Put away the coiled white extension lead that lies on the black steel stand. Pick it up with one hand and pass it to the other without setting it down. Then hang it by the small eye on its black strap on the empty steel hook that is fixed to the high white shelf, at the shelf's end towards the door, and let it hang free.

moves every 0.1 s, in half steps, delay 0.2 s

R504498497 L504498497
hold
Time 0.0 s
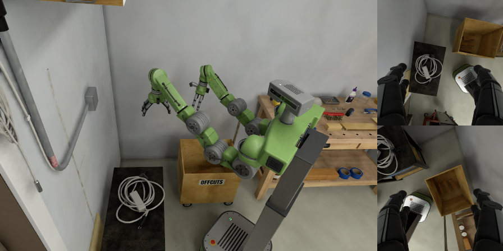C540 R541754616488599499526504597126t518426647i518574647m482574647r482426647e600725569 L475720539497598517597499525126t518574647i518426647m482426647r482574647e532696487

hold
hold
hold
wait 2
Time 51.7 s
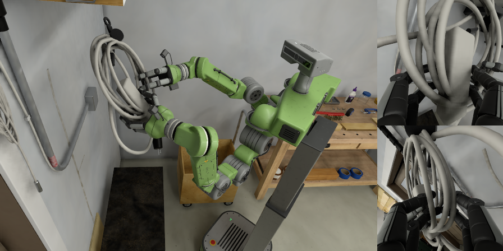C540 R471612431420499440452561563010t518485641i518511642m482508642r482495642e587647494 L467621404417507555547456576072t518564645i518477645m482492644r482552647e541686392

R512494508502502501500t500511495i500486494m500481491r500510497
Rt500499500i500499500m500499500r500501500
Ri500501500m500500501r500500501 Lm500531484r500464498
Rt500499500m500499500r500499501
R513494507500500500500t500499500i500501500m500499499r500499499
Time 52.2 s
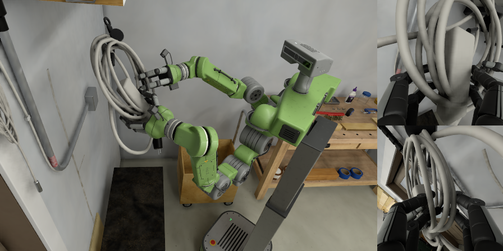C540 R471612431420500440452560564013t518483642i518513642m482510644r482494643e587647494 L467621404417507555547456576072t518564645i518477645m482492644r482552647e541687392

Rt500497500i500501500m500500499r500498499
Rt500486503i500511502m500514500r500482501
Rt500479504i500520503m500524501r500470502
Rt500483504i500522502m500526500r500469502
Rt500492502i500518501m500522499r500484502
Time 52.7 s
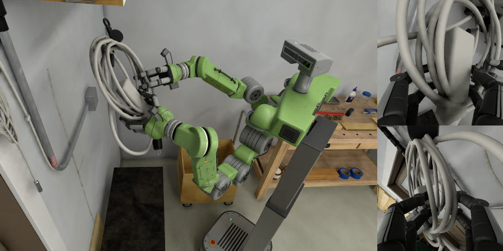C540 R471610431420498440452561563032t518475644i518523645m482521646r482484644e587647494 L467622404417508555547456576071t518564645i518476645m482492644r482552647e542687392

Rt500500501i500511500m500514499r500496501
R506510502t500502500m500501500
Ri500496500m500493501
Ri500492500m500491501
hold
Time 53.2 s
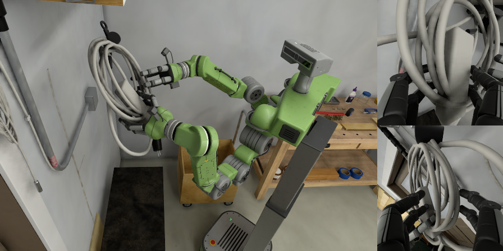C540 R471610431420499440452560564065t518464647i518545647m482544645r482463646e587647494 L466622403416509553545457578071t518563645i518476645m482491644r482550647e541687392

Ri500495500 Lm500531484r500467498
R510500501501502498500
R512498502504506495500
R516496503506512494500
R519494507508518490500i500499500m500499500e505492480
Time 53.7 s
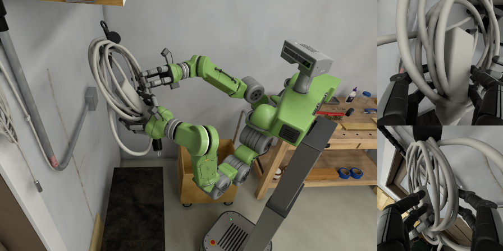C540 R471611431419501441454561565057t518464646i518537647m482537646r482464646e587646494 L466622404416509553545457578071t518563645i518476645m482491644r482550647e541687392

R521492507509522486500i500498500e506486477
R523490506512526485500
R532488511511526487500i500496499e512476472
R543486515508520488500e509498475
R556488528504510495500 L515490495503494503500
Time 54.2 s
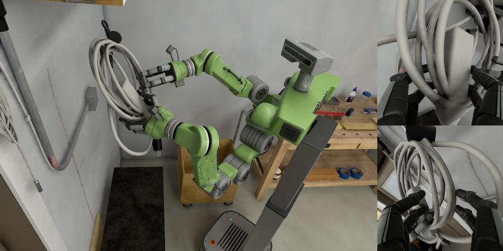C540 R474610433411515458474559577058t518464646i518538647m482537646r482464646e590642489 L467622403416509553545457578071t518563645i518476645m482491644r482550647e542686392

R570488541499496504500i500501500 L527484484509490505500
R582494552496492505500 L545478467514482509500
R585492553497494503500 L561470453517474512500
R577490542499496502500 L566462445519470513500
R561490526 L565456442519470513500
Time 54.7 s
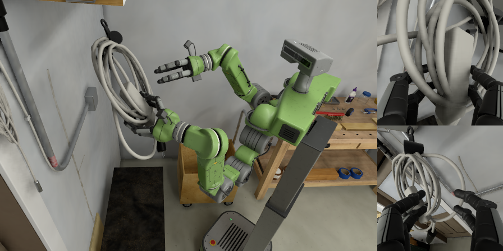C540 R490608442409516461476558578055t518464646i518536646m482536646r482464646e595652491 L472620397410502544538454580071t518563645i518476645m482491644r482550647e545689391

R538494513e491524497 L546448459516478510500
R515500505 L518438485509488505500e498466487
L498438506t501459498i500538484m500531485e485454488
L493450513
L500468513
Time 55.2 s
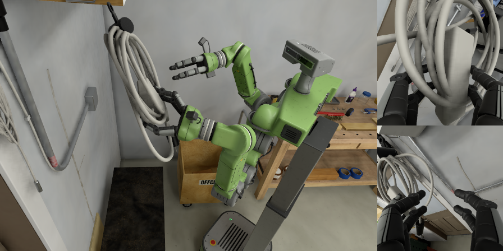C540 R500607447410515459475558577056t518464646i518536646m482536646r482464646e597660493 L483606387404491526526447581071t518563645i518476645m482491644r482550647e553688386

R509498505 Lt500459498i500539482m500532484r500467498
L511490504
hold
hold
R504498499 L504496499504500501500
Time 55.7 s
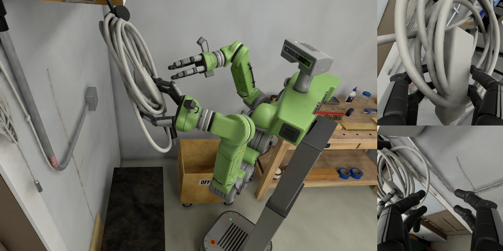C540 R500607448410516459475558577056t518464646i518536646m482536646r482464646e597660493 L481601388404492526526447581071t519562645i518475645m482490645r482549647e552681385

hold
hold
R507498505 L507492505
hold
hold
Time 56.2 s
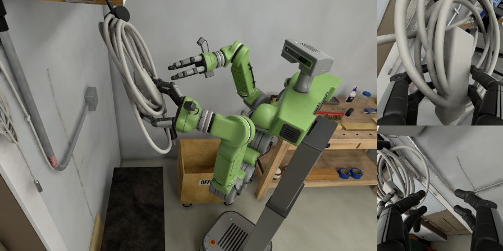C540 R499607447410516459475558577056t518464646i518536646m482536646r482464646e597660493 L481602388404491526526446580071t519562645i518475645m482490645r482549647e552682385

hold
hold
hold
hold
hold
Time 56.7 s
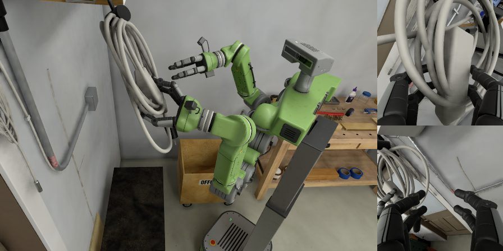C540 R500607447410516459475558577056t518464646i518536646m482536646r482464646e597660493 L482601388404491526526447580071t519562645i518475645m482490645r482549647e552681385

hold
hold
hold
hold
hold
Li500539483
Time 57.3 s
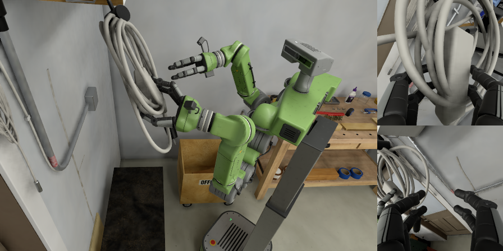C540 R500607448410516459475558577056t518464646i518536646m482536646r482464646e597660493 L481601388404491526526447580071t519562645i518475645m482490645r482549647e552681385

hold
hold
hold
L508494503
hold
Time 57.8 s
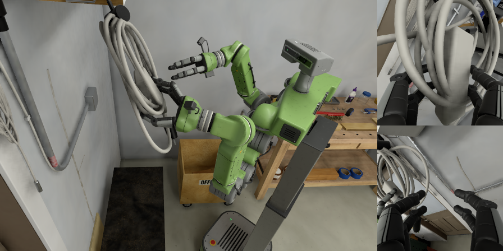C540 R499607447410516459475558577056t518464646i518536646m482536646r482464646e597660493 L481601388404491526526447580071t519562645i518475645m482490645r482549647e552682385

hold
hold
hold
hold
L495498496
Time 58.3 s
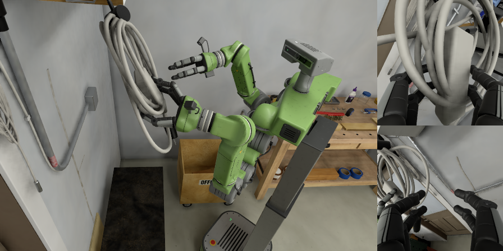C540 R500607447410516459475558577056t518464646i518536646m482536646r482464646e597660493 L481601388404491526526447580071t519562645i518475645m482490645r482549647e552682385

L484500490
L480500491
L482496496
L487494500
L491494501i500538484
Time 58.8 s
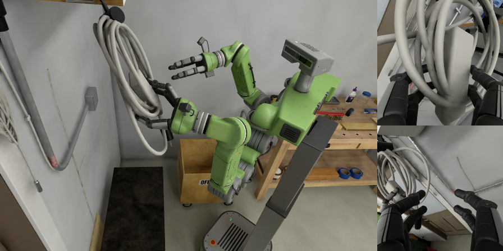C540 R500607447410516459475558577056t518464646i518536646m482536646r482464646e597660493 L478602386404491526526447580071t519562645i518475645m482490645r482549647e550682386

L494496500
L494500500
L492504499
L490506499
L487506500
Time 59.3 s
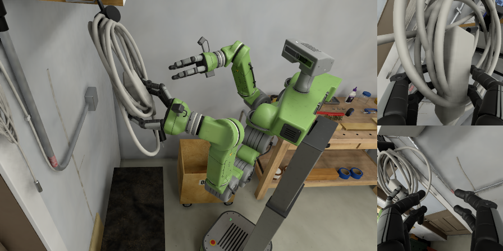C540 R500607448410516459475558577056t518464646i518536646m482536646r482464646e597660493 L474602386404490526528447580071t519562645i518475645m482489645r482549647e548682387

L490500505
L494496504
L496496505
L490502511504500506500
L480510521508500513500
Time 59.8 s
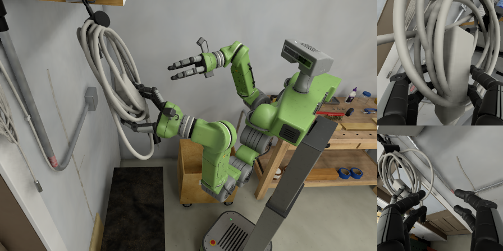C540 R499607447410516459475558577056t518464646i518536646m482536646r482464646e597660493 L469605385404491526526446580070t519562645i518475645m482489646r482549647e546683388

L467518527509498518500
L459520532512498521500
L456520535513498524500
L455518537513498524500
L456516535513498524500
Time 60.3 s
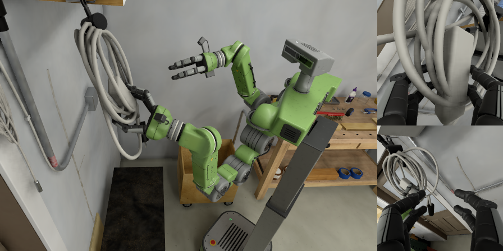C540 R500607447410516459475558577056t518464646i518536646m482536646r482464646e597660493 L461609390405478523532444576070t519562645i518475645m482489646r482549647e541695395

L460512535513498524500
L466508531510498520500
L474502525507498515500
L489498513506500508500
L502494505
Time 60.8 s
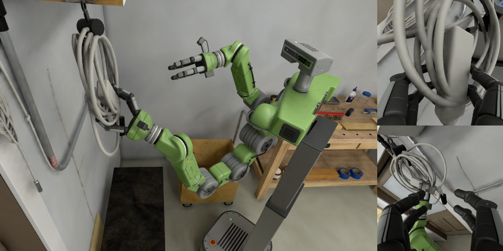C540 R499607447410516459475558577056t518464646i518536646m482536646r482464646e598660493 L448615399412456517542442570070t519562645i518475645m482489646r482549647e535709408

hold
hold
hold
hold
L503492503500500500500
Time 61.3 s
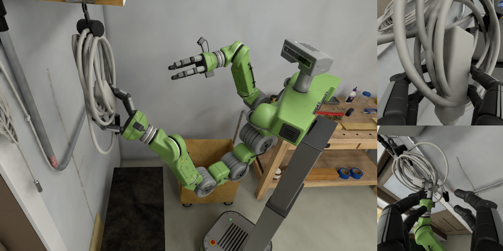C540 R500607447410516459475558577056t518464646i518536646m482536646r482464646e598660493 L446615400413452516544442569070t519562645i518475645m482489646r482548647e535711410

L503490503
hold
hold
hold
Li500538485m500534482r500467497
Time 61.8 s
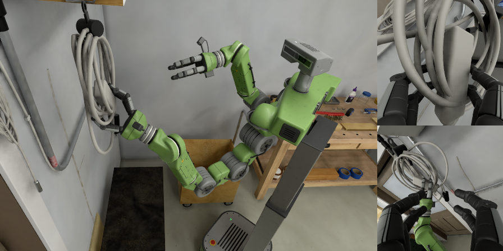C540 R499607447410516459475558577056t518464646i518536646m482536646r482464646e597660493 L445615400413452516544442569070t519562645i518475645m482489646r482548647e534711410

hold
hold
L506492502
hold
hold
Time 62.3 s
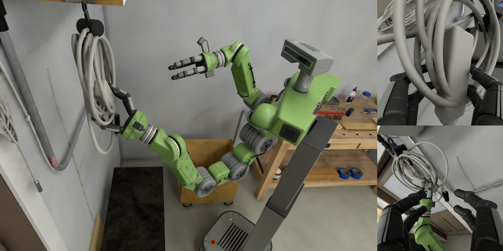C540 R500607447410516459475558577056t518464646i518536646m482536646r482464646e598660493 L445615400414452516544442569071t519562645i518475646m482489645r482548647e534711410

hold
hold
hold
hold
hold
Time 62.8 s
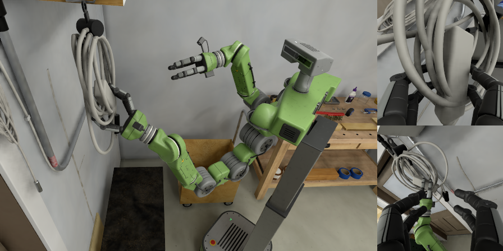C540 R499607447410516459475558577056t518464646i518536646m482536646r482464646e598660493 L445615400414452516544442569071t519562645i518475646m482489645r482548647e534711410

hold
hold
hold
hold
hold
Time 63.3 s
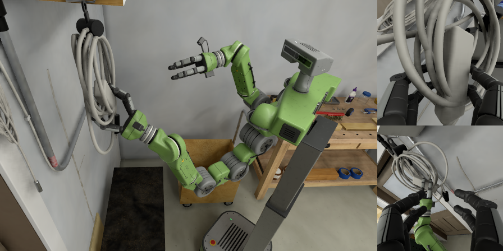C540 R499607447410516459475558577056t518464646i518536646m482536646r482464646e598660493 L445615400414452516544442569071t519562645i518475646m482489645r482548647e534711410

hold
hold
hold
hold
hold
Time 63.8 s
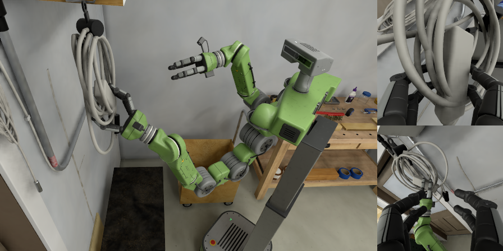C540 R499607447410516459475558577056t518464646i518536646m482536646r482464646e598660493 L445615400414452516544442569071t519562645i518475646m482489645r482548647e534711410

hold
hold
hold
hold
hold
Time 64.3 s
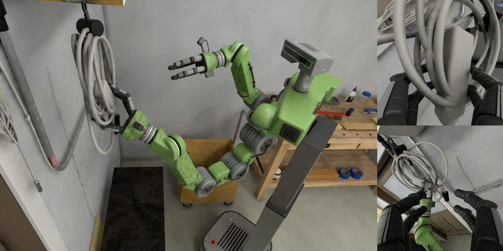C540 R499607447410516459475558577056t518464646i518536646m482536646r482464646e598660493 L445615400414452516544442569071t519562645i518475646m482489645r482548647e534711410

hold
hold
hold
hold
hold
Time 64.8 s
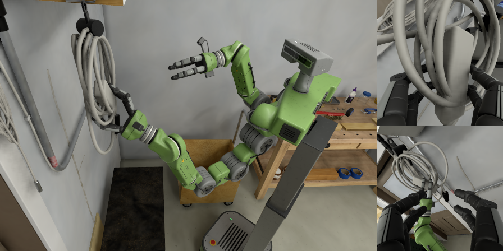C540 R499607447410516459475558577056t518464646i518536646m482536646r482464646e598660493 L445615400414452516544442569071t519562645i518475646m482489645r482548647e534711410

hold
hold
hold
hold
hold
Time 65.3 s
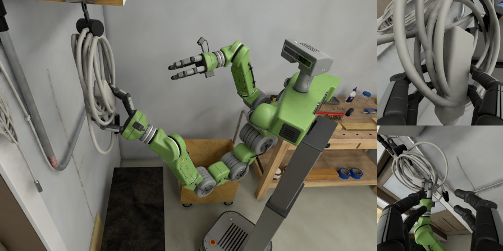C540 R499607447410516459475558577056t518464646i518536646m482536646r482464646e598660493 L445615400414452516544442569071t519562645i518475646m482489645r482548647e534711410

hold
hold
hold
hold
hold
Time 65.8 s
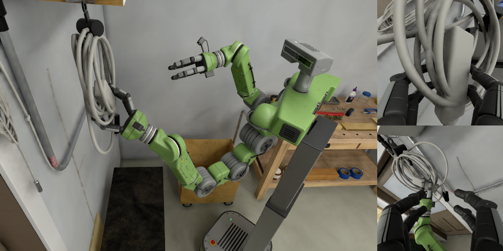C540 R499607447410516459475558577056t518464646i518536646m482536646r482464646e598660493 L445615400414452516544442569071t519562645i518475646m482489645r482548647e534711410

hold
hold
hold
hold
hold
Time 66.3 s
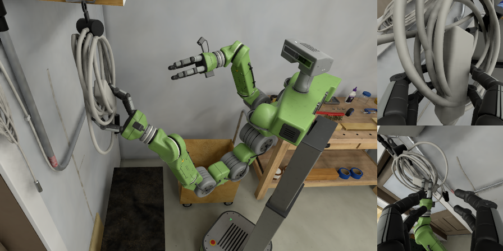C540 R499607447410516459475558577056t518464646i518536646m482536646r482464646e598660493 L445615400414452516544442569071t519562645i518475646m482489645r482548647e534711410

hold
hold
hold
hold
hold
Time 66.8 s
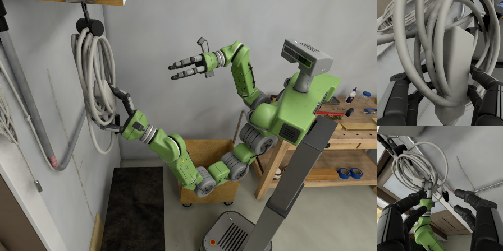C540 R499607447410516459475558577056t518464646i518536646m482536646r482464646e598660493 L445615400414452516544442569071t519562645i518475646m482489645r482548647e534711410

hold
hold
hold
hold
hold
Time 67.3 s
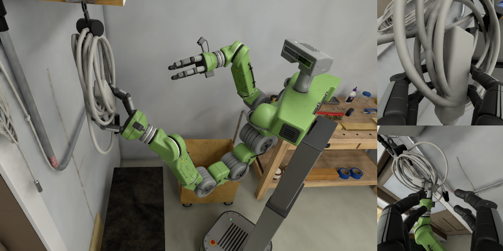C540 R499607447410516459475558577056t518464646i518536646m482536646r482464646e598660493 L445615400414452516544442569071t519562645i518475646m482489645r482548647e534711410

hold
hold
hold
hold
hold
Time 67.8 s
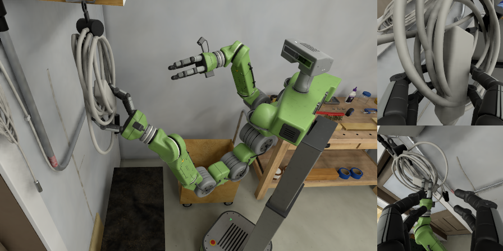C540 R499607447410516459475558577056t518464646i518536646m482536646r482464646e598660493 L445615400414452516544442569071t519562645i518475646m482489645r482548647e534711410

hold
hold
hold
hold
hold
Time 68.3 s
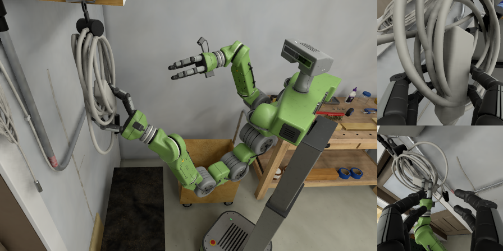C540 R499607447410516459475558577056t518464646i518536646m482536646r482464646e598660493 L445615400414452516544442569071t519562645i518475646m482489645r482548647e534711410

hold
hold
hold
hold
hold
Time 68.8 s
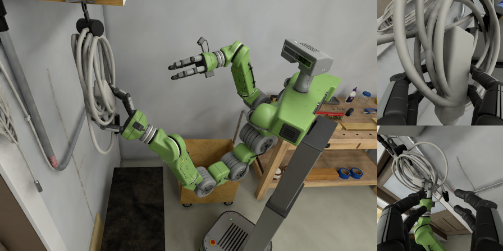C540 R499607447410516459475558577056t518464646i518536646m482536646r482464646e598660493 L445615400414452516544442569071t519562645i518475646m482489645r482548647e534711410

hold
hold
hold
hold
hold
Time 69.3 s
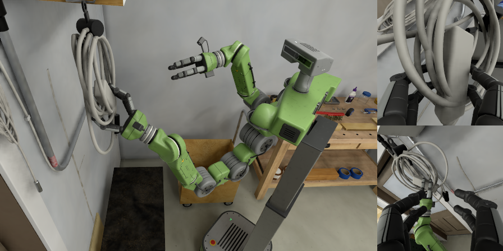C540 R499607447410516459475558577056t518464646i518536646m482536646r482464646e598660493 L445615400414452516544442569071t519562645i518475646m482489645r482548647e534711410

hold
hold
hold
hold
hold
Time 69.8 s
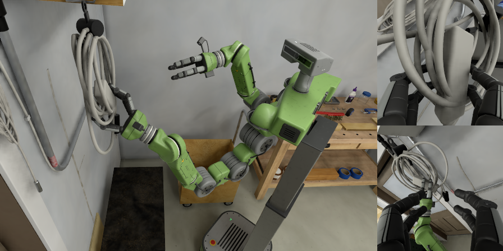C540 R499607447410516459475558577056t518464646i518536646m482536646r482464646e598660493 L445615400414452516544442569071t519562645i518475646m482489645r482548647e534711410

hold
hold
Lt499461498i501538485m501534482r501467497
Li501538485m501534482r501467497
Li501538485m501534482r501468497
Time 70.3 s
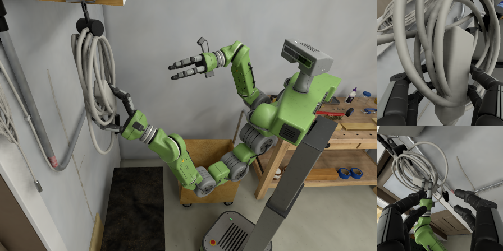C540 R499607447410516459475558577056t518464646i518536646m482536646r482464646e598660493 L445615400414452516544442569071t519562645i518475646m482489645r482548647e534711410

hold
hold
hold
hold
hold
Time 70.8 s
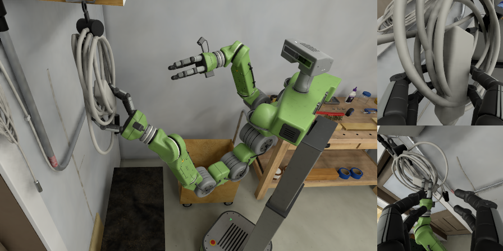C540 R499607447410516459475558577056t518464646i518536646m482536646r482464646e598660493 L445615400414452516544442569070t518562645i518475646m482489645r482548647e534711410

hold
hold
hold
hold
hold
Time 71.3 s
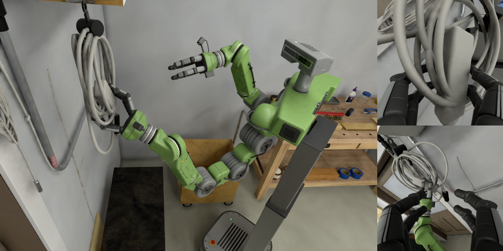C540 R499607447410516459475558577056t518464646i518536646m482536646r482464646e598660493 L445615400414452516544442569070t518562645i518475646m482489645r482548647e534711410

hold
hold
hold
hold
hold
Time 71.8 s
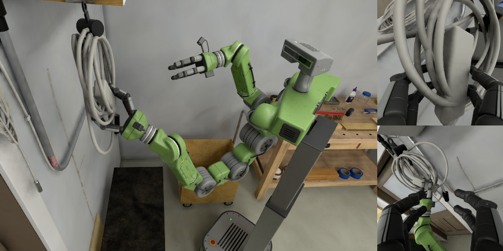C540 R499607447410516459475558577056t518464646i518536646m482536646r482464646e598660493 L445615400414452516544442569070t518562645i518475646m482489645r482548647e534711410

hold
L514492496499500497500
L525490490496500494500
L544486484493502491500
L560482479489504488500
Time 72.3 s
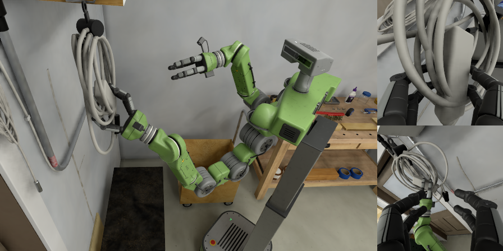C540 R499607447410516459475558577056t518464646i518536646m482536646r482464646e598660493 L446615400413453516544442569070t518562645i518475646m482489645r482548646e535710410

L572478474489504483500
L578474472488504481500
L576470476486504480500
L571468478486504480500e528446444
L565466483488504481500e524442443
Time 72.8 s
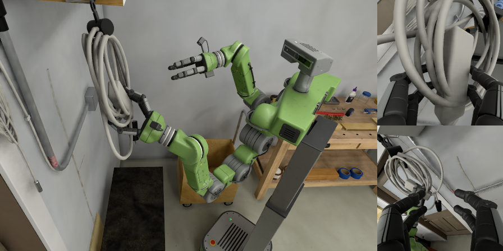C540 R500607447410516459475558577056t518464646i518536646m482536646r482464646e598660493 L460612393408466522538443573071t518562645i518475646m482489645r482548646e541704400

L560466485488504481500
L549468487490504482500
L537470492493504485500
L525476496495502490500
L518482498496500494500
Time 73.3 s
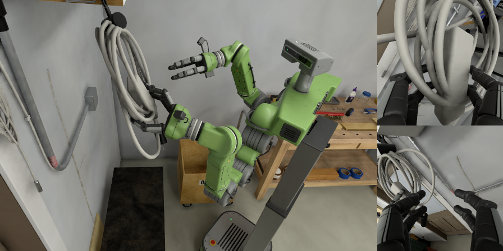C540 R499607447410516459475558577056t518464646i518536646m482536646r482464646e597660493 L476606388405487529531447579071t518562645i518475646m482489646r482548646e549688387

L511488500499500497500
hold
L506494502
hold
hold
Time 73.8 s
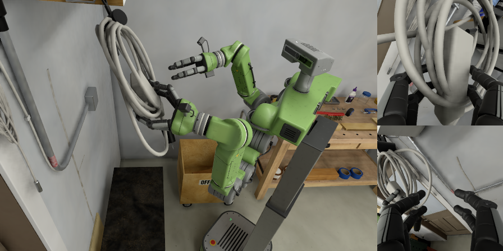C540 R500607447410516459475558577056t518464646i518536646m482536646r482464646e597660493 L479603387405494530529448581071t518561645i518475646m482489646r482548646e551681384

hold
hold
L508496503
L508496503
hold
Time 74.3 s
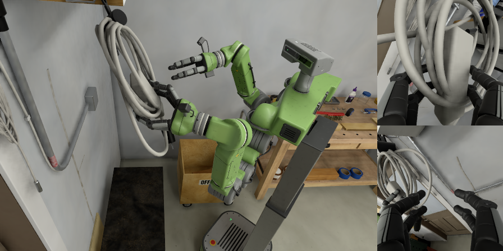C540 R500607447410516459475558577056t518464646i518536646m482536646r482464646e597660493 L479603387405494530529448581071t518561645i518475646m482489646r482548646e551681384

hold
hold
hold
hold
hold
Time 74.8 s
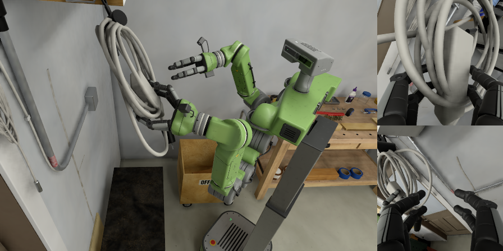C540 R499607447410516459475558577056t518464646i518536646m482536646r482464646e597660493 L479604387405494530529448581071t518561645i518475646m482489646r482548646e551682384

hold
hold
hold
hold
hold
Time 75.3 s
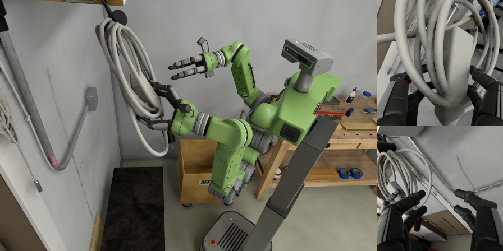C540 R500607447410516459475558577056t518464646i518536646m482536646r482464646e597660493 L479604387405494530529448581071t518561645i518475646m482489646r482548646e551682384

hold
hold
hold
hold
hold
